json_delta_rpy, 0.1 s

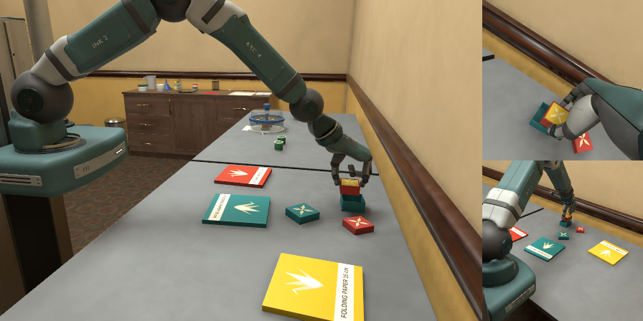R 725 191 859, 3 23 -97, 100 -5 2, 27, tips 15 16 125, 15 74 126, 6 43 71. Camera 598 -638 1175, -17 93 -31, 98 18 0

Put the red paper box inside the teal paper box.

{"arm": {"position": {"x": 3.0, "y": 3.3, "z": -5.0}, "rotation": {"roll": -0.2, "pitch": 0.0, "yaw": 0.1}, "grip": 0.25}}
